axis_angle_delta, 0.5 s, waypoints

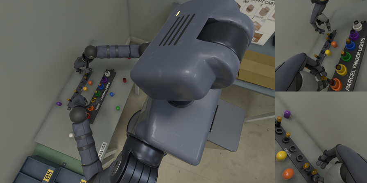R 613 -94 936, 0 0 -100, 91 42 0, 22, tips 15 29 124, 24 65 125, 7 65 125, -10 40 66, -21 39 59. L 460 101 971, 0 0 -100, -86 51 0, 4, tips 15 -38 124, 24 -58 125, 6 -57 126, -10 -43 56, -22 -41 51. Base. Camera 96 153 1777, 14 -31 -94, -90 -44 0

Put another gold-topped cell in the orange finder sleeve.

right position: 0.0 0.0 -2.0; rotation: -0.04 -0.58 0.81 0.7; gripper: 2.1; thumb: 0.0 0.1 0.0; index: 0.0 0.0 0.0; middle: 0.0 0.0 0.0; ring: 0.0 0.0 -0.1; little: 0.0 0.0 0.0
left position: 0.0 0.0 -2.6; gripper: 0.0; thumb: 0.0 -1.0 -0.3; index: -0.1 0.6 -0.2; middle: 0.0 0.6 -0.3; ring: 0.0 -0.1 0.0; little: 0.1 0.1 0.1
